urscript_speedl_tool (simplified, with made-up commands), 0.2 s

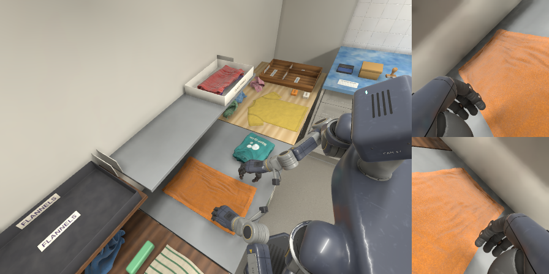R 141 888 567, -20 98 6, -93 -20 30, 45, tips 14 17 124, 21 77 125, 4 77 125, -13 77 122, -28 79 109. L 14 889 367, -14 98 15, 66 21 -72, 45, tips 15 -17 124, 21 -77 125, 4 -77 125, -13 -77 122, -28 -79 110. Base. Camera 978, -6 71 70, 100 8 0

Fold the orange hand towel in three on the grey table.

right: speedl(in_tool([0.046, -0.178, 0.012, 0.17, -0.03, 0.00]), a=5)
right: rq_move(135)
right: set_thumb([0.000, 0.000, 0.000])
right: set_index([0.000, 0.000, 0.000])
right: set_middle([0.000, 0.000, 0.000])
right: set_ring([0.000, 0.000, 0.000])
right: set_little([0.000, 0.000, 0.000])
left: speedl(in_tool([0.056, 0.178, 0.008, -0.16, -0.03, 0.00]), a=5)
left: rq_move(135)
left: set_thumb([0.000, 0.000, 0.000])
left: set_index([0.000, 0.000, 0.000])
left: set_middle([0.000, 0.000, 0.000])
left: set_ring([0.000, 0.000, 0.000])
left: set_little([0.000, 0.000, 0.000])
set_base([0.000, 0.000, 0.00])
